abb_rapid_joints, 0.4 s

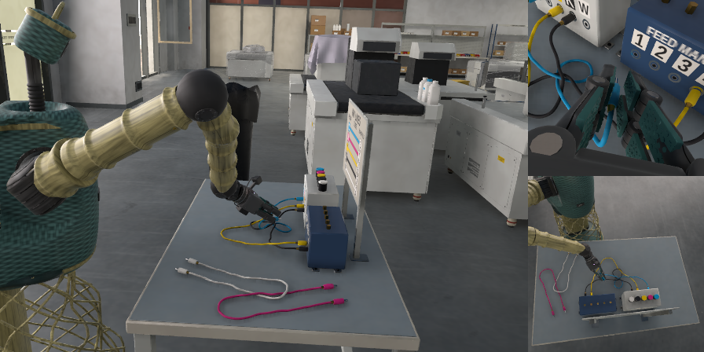R joints 128 29 35 126 24 46 131, 763 -83 115, 79 20 -58, 13 -98 -16, 14. Torso joints 588. Base. Camera 265 -1497 726, 30 91 -30, 95 -30 3
MoveAbsJ [128.1,29.2,35.1,125.5,24.1,46.1,131.3], vmax, fine, tool0;
g_MoveTo 13.7;
Set_torso [588.0];
Set_base [0.0,0.0,0.0];

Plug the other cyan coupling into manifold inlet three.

MoveAbsJ [124.4,19.1,33.8,119.3,39.4,68.1,137.5], vmax, fine, tool0;
g_MoveTo 0.0;
